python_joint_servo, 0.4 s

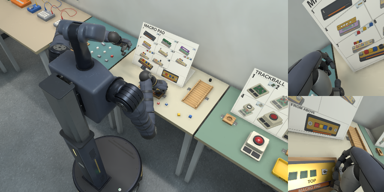R joints 9 12 -33 120 -20 -106 62, 446 -156 20, 0 0 -100, 81 -59 0, 3, tips 16 33 107, 18 60 108, 7 43 65, -9 40 58, -21 40 53. L joints 71 50 -84 116 39 -79 79, 537 189 113, 1 0 -100, -99 -15 -1, 17, tips 17 -24 106, 17 -70 108, 6 -43 74, -10 -40 66, -21 -39 59. Torso joints 698. Base. Camera -413 -671 1236, 50 37 -78, 59 -80 -1
right.servo_j([0.153, 0.215, -0.576, 2.089, -0.352, -1.845, 1.082])
right.gripper.move(0.003)
right.move_thumb(0.016, 0.033, 0.107)
right.move_index(0.018, 0.060, 0.108)
right.move_middle(0.007, 0.043, 0.065)
right.move_ring(-0.009, 0.040, 0.058)
right.move_little(-0.021, 0.040, 0.053)
left.servo_j([1.242, 0.867, -1.472, 2.026, 0.675, -1.373, 1.381])
left.gripper.move(0.017)
left.move_thumb(0.017, -0.024, 0.106)
left.move_index(0.017, -0.070, 0.108)
left.move_middle(0.006, -0.043, 0.074)
left.move_ring(-0.010, -0.040, 0.066)
left.move_little(-0.021, -0.039, 0.059)
torso.move(0.698)
base.move(0.000, 0.000, 0.000)

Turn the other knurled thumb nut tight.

right.servo_j([0.153, 0.236, -0.577, 2.098, -0.317, -1.815, 1.045])
right.gripper.move(0.000)
right.move_thumb(0.017, 0.036, 0.106)
right.move_index(0.019, 0.058, 0.107)
right.move_middle(0.007, 0.044, 0.064)
right.move_ring(-0.010, 0.041, 0.057)
right.move_little(-0.021, 0.040, 0.052)
left.servo_j([1.242, 0.867, -1.472, 2.024, 0.676, -1.372, 1.380])
left.move_thumb(0.018, -0.024, 0.106)
